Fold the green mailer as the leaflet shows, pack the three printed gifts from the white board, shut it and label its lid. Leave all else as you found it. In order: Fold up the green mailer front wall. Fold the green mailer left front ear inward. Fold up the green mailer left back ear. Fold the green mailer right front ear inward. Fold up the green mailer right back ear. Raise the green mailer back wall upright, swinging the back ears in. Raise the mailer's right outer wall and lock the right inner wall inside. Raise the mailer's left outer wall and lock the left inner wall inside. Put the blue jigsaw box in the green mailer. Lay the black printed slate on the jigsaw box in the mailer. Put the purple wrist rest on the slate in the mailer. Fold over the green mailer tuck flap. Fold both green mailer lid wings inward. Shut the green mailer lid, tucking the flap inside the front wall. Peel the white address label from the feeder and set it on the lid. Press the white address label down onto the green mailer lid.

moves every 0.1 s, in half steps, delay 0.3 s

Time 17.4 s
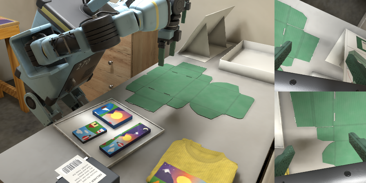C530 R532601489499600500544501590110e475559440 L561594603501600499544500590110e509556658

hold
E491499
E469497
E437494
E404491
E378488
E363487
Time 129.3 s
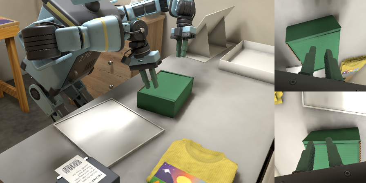C530 R518617460531594488416533543024e431565429 L553608523494588453563467430019e545569624

R454502462495500486500 L499508481505498524500
R484500489
hold
hold
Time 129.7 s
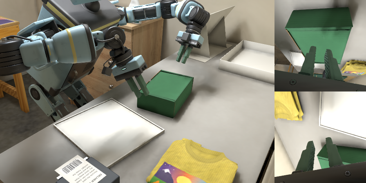C530 R507614439549586483424551540024e407575423 L551612516463583458572497430019e546575611

hold
hold
R465502473496500491500
R430502445493500480500
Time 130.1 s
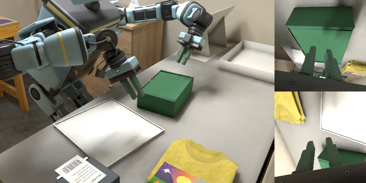C530 R505614438550585483425553539024e404577423 L552613515460582459572500430019e546576610

R413502435493500478500
R414502437493500478500
R419504438491500477500
R419504438491498477500
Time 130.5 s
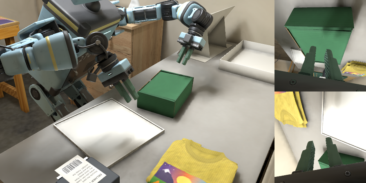C530 R498615432556580481429559538024e392583424 L552613515460582459572500430019e546576610

R418502439493498478500
R415502438493500478500
R415502439492500479500e426550572
R417502437492500479500e439550570
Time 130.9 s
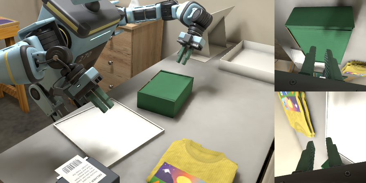C530 R479615418570568477440573533024e366596434 L552613515460582459572500430019e546576610

R416502437493500478500e456552565 L500500500
R418504436493498478500e464538556
R428508429492498479500e478526538
R442512421493500480500e495516514
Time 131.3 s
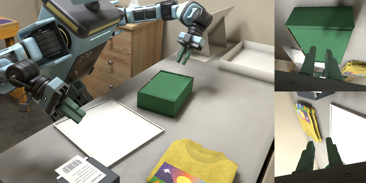C530 R461616405580553474454584529024e348607450 L551613515460582459572500430019e546576610

R483520416495500486500e516498478
R519528419e532474449
R525520449e523478463
R511508484e509490486
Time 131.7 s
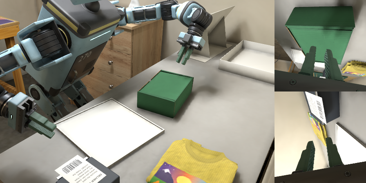C530 R445617389588538473469592525024e344614458 L551612515460582459572500430019e546576610

Re500494497
hold
hold
hold
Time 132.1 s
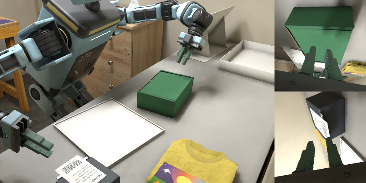C530 R447621377589535472471593524024e348611451 L552613515460582459572500430019e546576610

hold
R515520504
R531540505
R537540500
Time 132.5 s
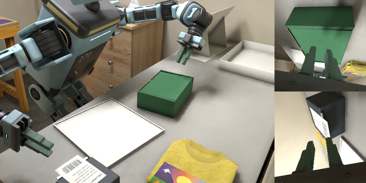C530 R447621378589536472471593524024e348610451 L551612515460582459572500430019e546576610

R535532494500502500500
R534518485
R529506481500500500476e519480476
R518498487e513480483
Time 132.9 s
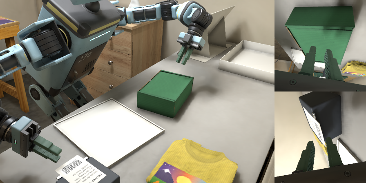C530 R453627378589536472470593524024e350611449 L551612515460582459572500430019e546576610

R505496494e504492495
R500496500e498498501
Re498500501
hold
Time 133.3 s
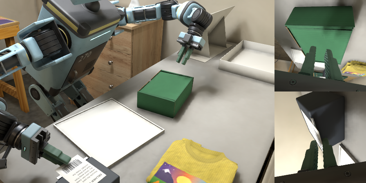C530 R459630375589536472471593524004e354607444 L551612515460582459572500430019e546576610

hold
hold
hold
R498490501 L498506474503482498500
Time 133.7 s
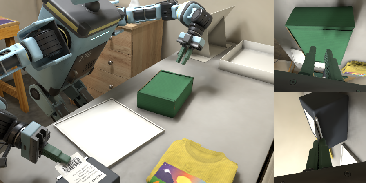C530 R459628375589534471472593523000e354608444 L551613515460582459572500430019e546576610

R497468502504500505500 L495510449508466494500
R492436509509500508500 L491510440510462493500
R490418517512500513500 L492508446510464493500
R508422538511498514500 L499506468505478496500
R528442559511496514500 L502504489
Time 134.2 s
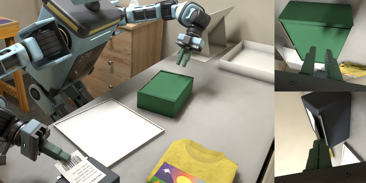C530 R459625375589536471470592524000e354606444 L551614510467584457580501440019e546575607

R546466576508496511500 L503502500
R555484584505496506500
R557494584504496505500e516492488
R557496584504494505500e521494482
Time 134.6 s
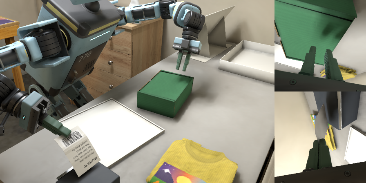C530 R460609383585547476461586531000e354598443 L550615502477586455589500455019e544572602

R559498586505494504500e525490479
R559498586505494504500e533490478 Le497490502
R559498586504496505500
R559498586502496503500
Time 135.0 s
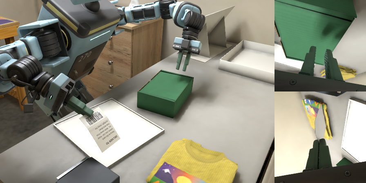C530 R473607401583552480455583532000e357595440 L550615502477586455589500454019e544572602

R559498586504494505500
R557496584504494505500
R557498584504494505500
R559498586505496504500
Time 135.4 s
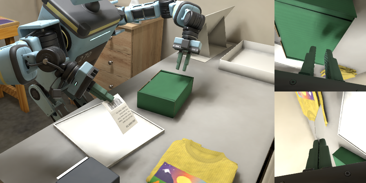C530 R486607421582555484451581533000e365593434 L550615502477586455589500454019e544571602

R559498586505496504500
R557498584504494505500e594476476 Le500502500
R557498584504494505500e599472482
R559496586504496505500e606470489
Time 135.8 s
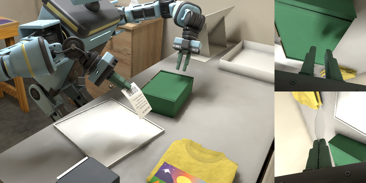C530 R499606440580559489447578533000e381589426 L550615502477586455589500454019e544571602

R559498586504496505500
R557496584504494505500
R557496584504494505500
R557496584504494505500
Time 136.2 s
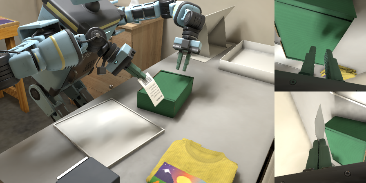C530 R511605458578562493443575533000e403584422 L550615502477586455589500454019e544571602

R557498587504494505500e604474530
R554498580504496505500
R533498548
R509498516
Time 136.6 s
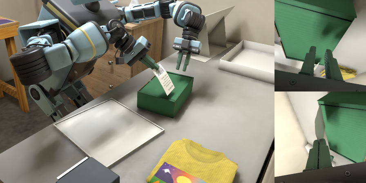C530 R524605477576565498439572532000e428579425 L550615502477586455589500454019e544571602

hold
hold
R498510504 L491504484
R494522509 L483508467501500502500
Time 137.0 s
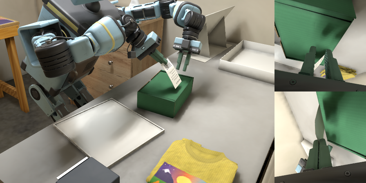C530 R532604488574567500437570532000e441576430 L550615502477586455589500454019e544571602

R490536507 L479510458502500503500
R488546507 L478508459502500503500
R483552507 L479508461
R479554513 L479506461501500502500
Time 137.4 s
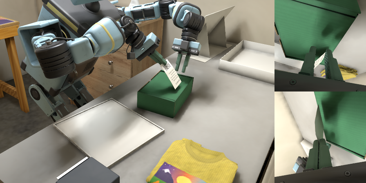C530 R531606489575567500437571532000e441577430 L548616499476586456589501454019e543572598

R480552510 L480508460502500503500e484504457
R483544507 L481508464e484500462
R491524504 L489506478
R497508502
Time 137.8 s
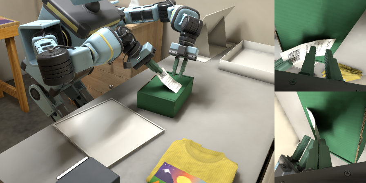C530 R527617491575567500437571532000e441583429 L544618490475587457589503454019e541574589

L500500500
hold
L499504498
L493522490
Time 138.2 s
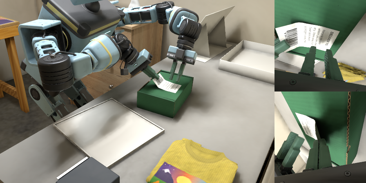C530 R525623492575567500437571532000e441586428 L541619485473587458589505454019e539574584

L488542484
L489542488
L496530498
L500518500
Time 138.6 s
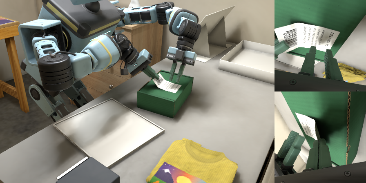C530 R525623492575567500437571532000e441586428 L540621484474587458589505454019e539575583

R498502501502500499514 L500518500499500496500
L500518500495500486500
L498516501492500479500e505480521
R491496504501498502500 L498516501493500483500e503482515
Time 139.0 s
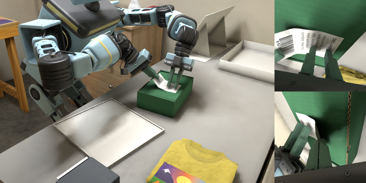C530 R525623492575567499437571532000e441586428 L539626482474586457589504454018e539578582

R478490507501498502540 L500514500
R462476498502500506540 L500502500504500502500
R447460482504500509532e451464487 L498488501508500507500e496502495
R447458455506500511500 L489466506506500511500e496490495
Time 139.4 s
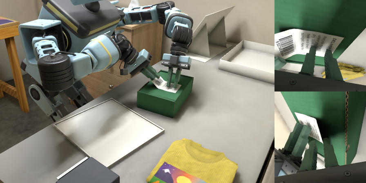C530 R524623493575566500437571532014e440586428 L539626483484586451589491455019e540574586

R455462432504500509500 L474454512506500511500e495476504
R459466418503500508500 L458464521505500506500e499470518
R461468417503500508500 L447482526e503472528
R461468420504500509500 L458506524501500504500
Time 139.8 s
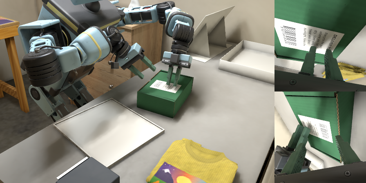C530 R514616488571571502433566534060e429581425 L538622483480586454589496455019e539573585

R463468426504500509500 L472524516503500508500
R477482452 L486536508505500506500
L494536502504502505500
L498532501
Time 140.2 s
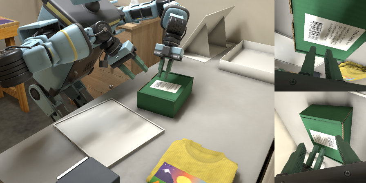C530 R505608471566575505429561536060e408582422 L528618488477586455589501455019e540568590

L501526502
R500500500 L500514500499500498500
L500512500499500496500
L500514500495500486500e499484508
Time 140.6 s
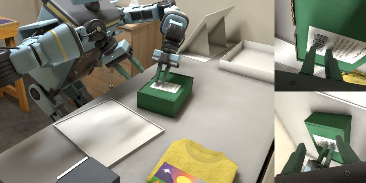C530 R502606465565576506428559537060e402582422 L527626489473587458589505454019e541573589

L500512500489500478500e497470512
L500512500493500483500e496476508
L500512500498500491500e498494501
L500512500e500502500
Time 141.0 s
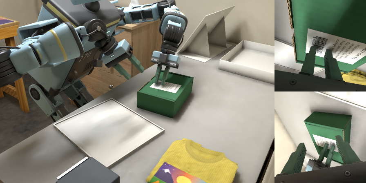C530 R502606465565576506428559537060e402582422 L526626489478586455589499455019e541571591

hold
hold
L502496499504500505500
L504476502507500510540
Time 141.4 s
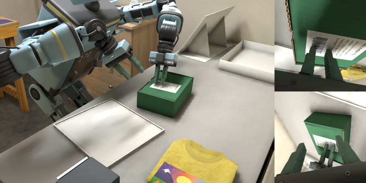C530 R502606465565576506428559537060e402582422 L526626489485586451589489455019e541568592

L511446514507500512540
L521428535506500511531e503478530
L532436561e508476558
L538454579501500502500e513484578
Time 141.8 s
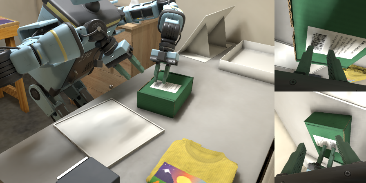C530 R502606465565576506428559537060e402582422 L527623490481587454589495455036e541569592

L544464587e512490583
L544464587e507492584
L542466588e504496579
L541468582e501498572
